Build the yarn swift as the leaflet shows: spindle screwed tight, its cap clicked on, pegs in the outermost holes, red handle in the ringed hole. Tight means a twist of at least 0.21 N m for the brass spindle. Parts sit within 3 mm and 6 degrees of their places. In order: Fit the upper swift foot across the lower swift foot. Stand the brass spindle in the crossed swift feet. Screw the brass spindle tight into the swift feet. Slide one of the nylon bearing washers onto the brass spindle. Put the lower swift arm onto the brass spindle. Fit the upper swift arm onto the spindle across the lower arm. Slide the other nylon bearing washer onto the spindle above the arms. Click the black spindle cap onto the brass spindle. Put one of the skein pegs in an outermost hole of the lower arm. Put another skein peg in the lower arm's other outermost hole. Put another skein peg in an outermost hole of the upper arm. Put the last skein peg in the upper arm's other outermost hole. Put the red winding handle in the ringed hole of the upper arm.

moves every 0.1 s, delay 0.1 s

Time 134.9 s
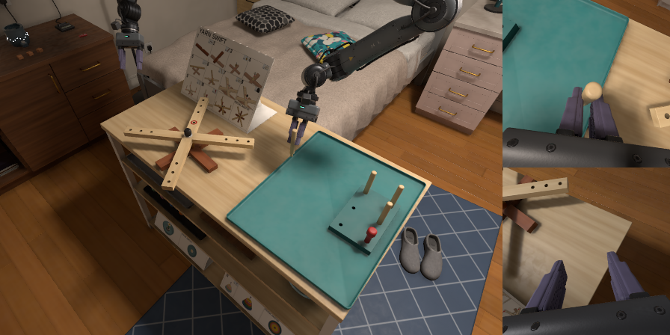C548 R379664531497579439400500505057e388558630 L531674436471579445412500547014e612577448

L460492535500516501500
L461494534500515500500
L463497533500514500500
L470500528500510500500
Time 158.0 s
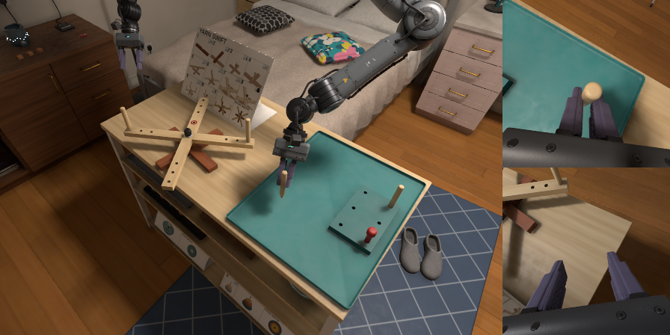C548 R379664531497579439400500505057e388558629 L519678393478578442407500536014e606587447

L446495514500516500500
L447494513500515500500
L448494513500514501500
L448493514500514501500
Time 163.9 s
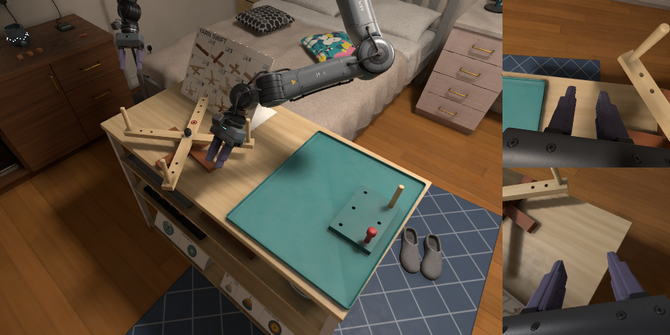C548 R379664531497579439400500505057e388558630 L473672408457578455428500569029e581607445

L552507494500486500508
L552507494500485500500
L553507494500485500500
L553506495500485500500
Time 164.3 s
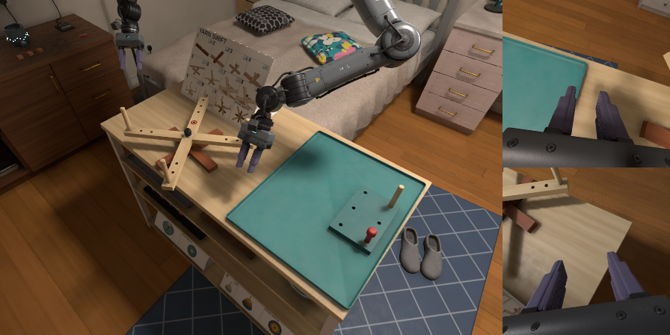C548 R379664531497579439400500505057e388558630 L497675406467578447415500552029e596599447

L554506495500484500500
L553506495500483500500
L554506495500483499500
L554504496500483499500
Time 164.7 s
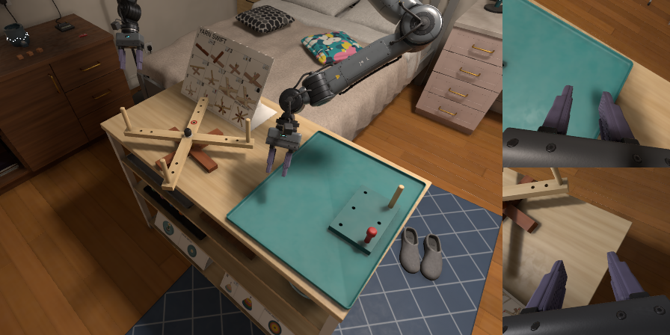C548 R379664531497579439400500505057e388558630 L521678403481578441404499529037e606588449

L554503497500483500500
L554503497500484500500
L554504497500484499500
L554503498500484499500
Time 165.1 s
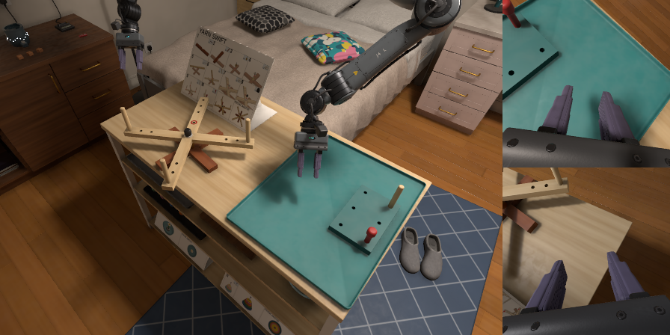C548 R379664531497579439400500505057e388558629 L545679402497579438400499505037e612577449

L554502499500484500500
L554502499500484500500
L554502499500485499500
L554502500500486499500
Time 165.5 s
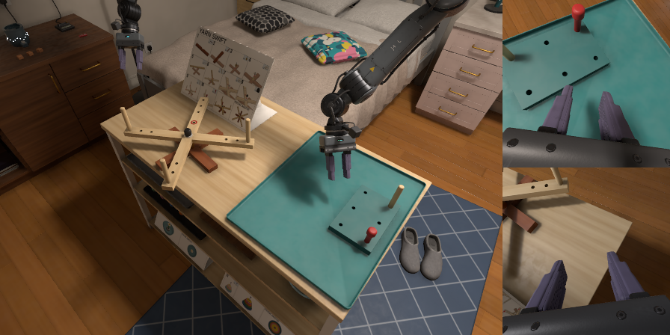C548 R379664531497579439400500505057e388558630 L569680401512579439402499480037e615565446

L553503501500486500500
L553504500500487500500
L551505500501489500500
L541506500501491500500
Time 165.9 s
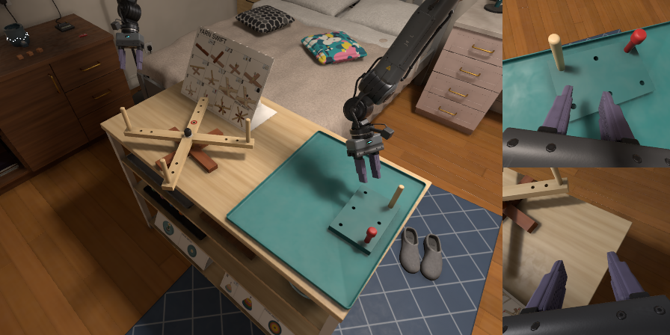C548 R379664531497579439400500505057e388558630 L592682401524578443408500461037e614556444

L529505500500494499500
L515504501
L504501500500499500500
L500500500
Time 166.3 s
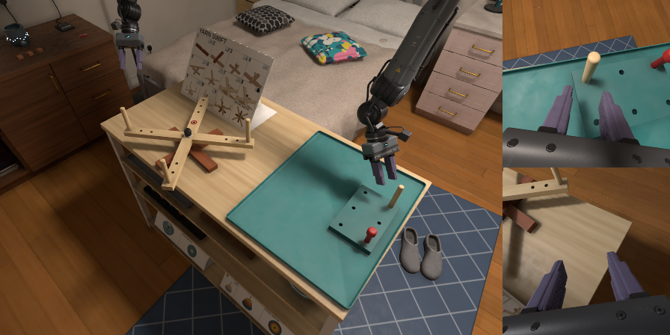C548 R379664531497579439400500505057e388558630 L603684401528579445411500454037e614555444

hold
L501501499
L503507493
L506513486
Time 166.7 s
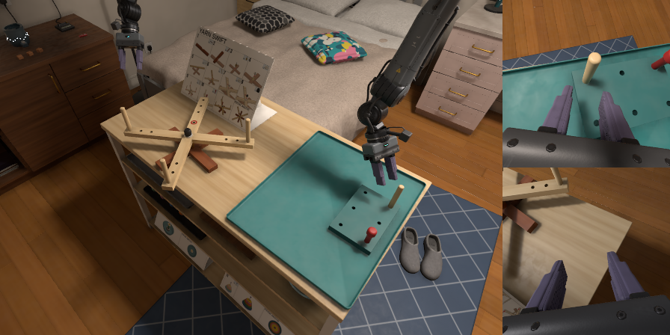C548 R379664531497579439400500505057e388558629 L603684401528579445411500454037e614555444

L508514483
L509512482
L508509484
L507506487
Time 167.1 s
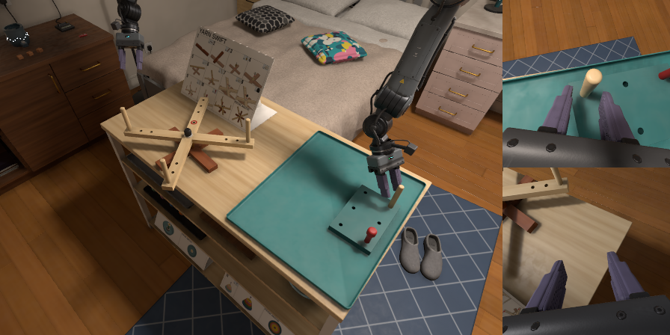C548 R379664531497579439400500505057e388558629 L607690393528579445411500454037e615562446

L504503493
hold
hold
L500500500500500500462
hold
